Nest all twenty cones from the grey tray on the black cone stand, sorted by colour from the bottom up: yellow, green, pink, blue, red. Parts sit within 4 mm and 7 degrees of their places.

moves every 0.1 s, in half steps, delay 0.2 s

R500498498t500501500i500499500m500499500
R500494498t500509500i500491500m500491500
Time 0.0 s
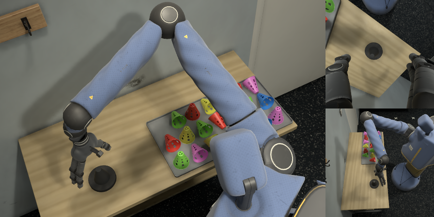C553 R406829431499600500442499418152t500408677i515590678m485590678e489715498

R500488498t500512500i500488500m500488500e505484492
R500488496t500511499i500489499m500489499e507478489
Rt500508499i500490499m500490499
Rt500507500i500489500m500489500
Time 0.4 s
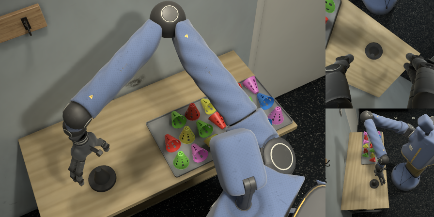C553 R406828432500600500442500418139t500418677i515580679m485580679e489713497

Rt500506500i500488500m500488500
Rt500506500i500488500m500488500
Rt500507500i500488500m500488500
R502496496t500508500i500488500m500488500
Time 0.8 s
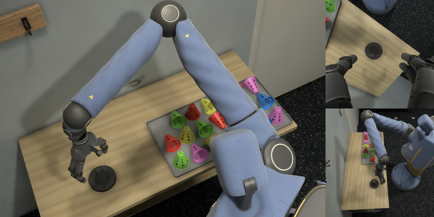C553 R406827431500600500442499418116t500427677i515566678m485566678e490711496

R503494494t500508500i500488500m500488500
Rt500509500i500488500m500488500
Rt500509500i500488500m500488500
Rt500510500i500488500m500488500
